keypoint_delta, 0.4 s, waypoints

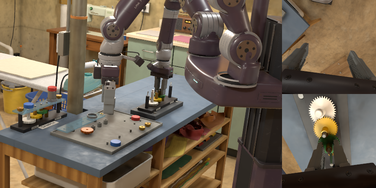R 142 621 2131, 0 100 0, -86 0 52, 24. L -64 437 1324, 0 100 0, 13 0 -99, 94. Base. Camera 712, 2 29 96, 100 -8 0

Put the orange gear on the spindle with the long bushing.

R500488500500499498500500498 L500500500500500500500500500 B500500500
